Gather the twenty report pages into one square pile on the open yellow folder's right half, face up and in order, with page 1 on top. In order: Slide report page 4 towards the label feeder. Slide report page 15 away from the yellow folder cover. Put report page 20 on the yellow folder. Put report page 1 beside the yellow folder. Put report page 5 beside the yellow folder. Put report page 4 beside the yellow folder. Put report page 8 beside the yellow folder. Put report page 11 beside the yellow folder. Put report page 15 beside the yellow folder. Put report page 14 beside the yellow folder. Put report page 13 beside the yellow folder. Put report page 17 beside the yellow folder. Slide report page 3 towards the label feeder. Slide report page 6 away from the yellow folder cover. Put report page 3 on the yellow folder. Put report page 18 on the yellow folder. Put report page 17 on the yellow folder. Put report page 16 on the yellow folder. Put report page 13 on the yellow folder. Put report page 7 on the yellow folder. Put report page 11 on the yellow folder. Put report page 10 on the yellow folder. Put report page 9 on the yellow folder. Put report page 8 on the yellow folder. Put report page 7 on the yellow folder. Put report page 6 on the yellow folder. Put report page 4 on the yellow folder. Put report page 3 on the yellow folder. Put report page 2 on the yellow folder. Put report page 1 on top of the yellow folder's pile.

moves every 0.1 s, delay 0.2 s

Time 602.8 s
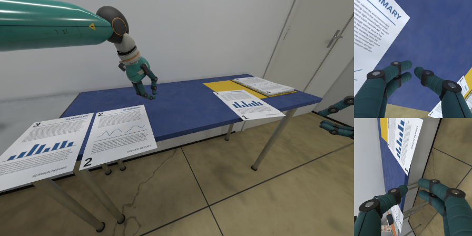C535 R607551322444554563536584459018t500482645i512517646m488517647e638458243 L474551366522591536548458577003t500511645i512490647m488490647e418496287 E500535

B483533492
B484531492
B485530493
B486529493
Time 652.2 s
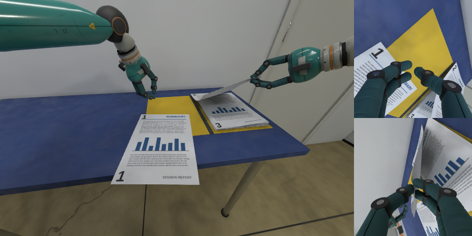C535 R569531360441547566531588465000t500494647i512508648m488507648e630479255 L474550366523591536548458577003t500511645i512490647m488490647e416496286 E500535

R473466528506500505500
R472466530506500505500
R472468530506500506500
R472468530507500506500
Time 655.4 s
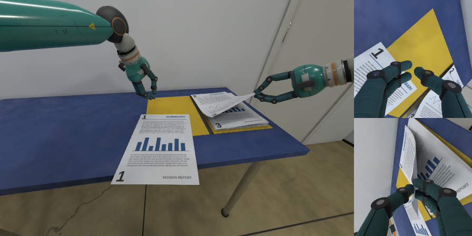C535 R576547352444557560539582459000t500494647i512508648m488507648e631483252 L474551366523591536548458577003t500511645i512490647m488490647e416496286 E500535

R512530493494500495500
R507518496
hold
R500501500500500499500
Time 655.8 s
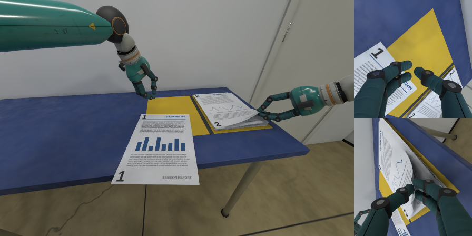C535 R581562348448566554546575452000t500494647i512507648m488507648e629487253 L474551366522591536548458577003t500511645i512490647m488490647e416496286 E500535

hold
hold
R501501497
R502502495
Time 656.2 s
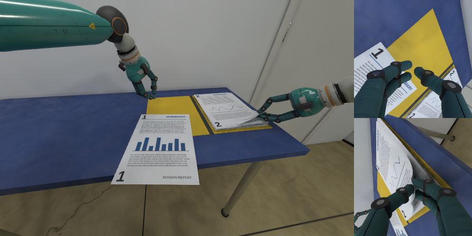C535 R582562348449567554546574452000t500494647i512507648m488507648e629487253 L474550367523591536548458577003t500511645i512490647m488490647e416496286 E500535

R502502497t500503497i500498498m500497498
Rt500496498i500503499m500503499
Rt500491498i500507499m500507499
Rt500491499i500507500m500508500
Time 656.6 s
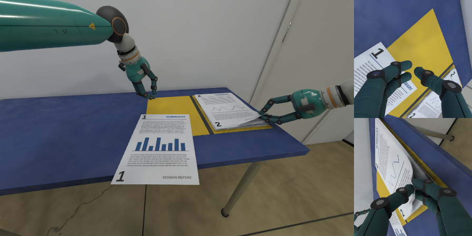C535 R582563347449567554546574452000t500494647i512507647m488507647e630487252 L474550367523591536548458577003t500511645i512490647m488490647e416496286 E500535

Rm500506500
hold
Rm500501500
R502499498
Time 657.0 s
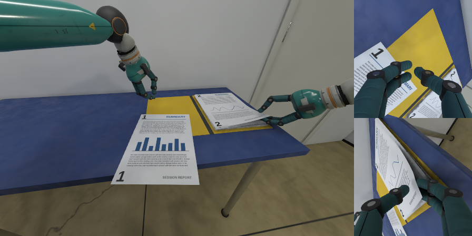C535 R582563347449567554546574452013t500484645i512514647m488515647e630487252 L474551366523591536548458577003t500511645i512490647m488490647e416496286 E500535

R512498487
R523496475501500501500t500498500i500503500m500502500
R527490471503500503500
R525482473505500505500i500502500
R523476476506501506500
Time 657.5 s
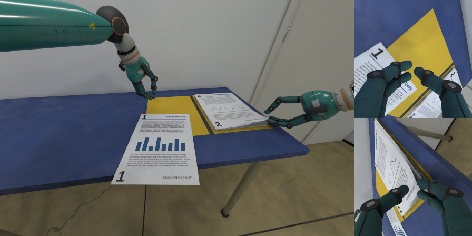C535 R587562341449566555546575452014t500484645i512515647m488515647e633486246 L474551366523591536548458577003t500511645i512490647m488490647e416496286 E500535

R520474479507501507500
R512483487505500505500
hold
hold
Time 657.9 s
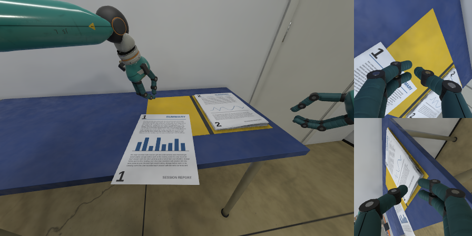C535 R598552331444557561538582458018t500482645i512517647m488517647e639483230 L474550366523591536548458577003t500511645i512490647m488490647e416496286 E500535

hold
R500500500
hold
hold
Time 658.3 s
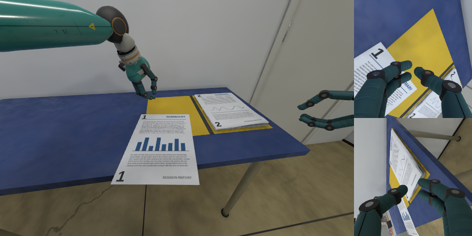C535 R599551330443555562537584460018t500482645i512517647m488517647e639483228 L474551366523591536548458577003t500511645i512490647m488490647e416496286 E500535

R499501499
hold
hold
hold
R487504481502501501500t500497500i500503500m500503500 L478499491500499500500
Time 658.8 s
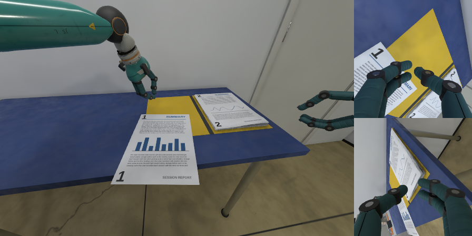C535 R598551329443555562537584460018t500482645i512517647m488517647e639483227 L474551366523591536548458577003t500511645i512490647m488490647e416496286 E500535

R474508462503503502500 L457497483501497499500
R468509454503504502500 L448496479502496499500
R468509456503503503500 L450496479501497499500
R469511456503503503500 L450498480500497499500
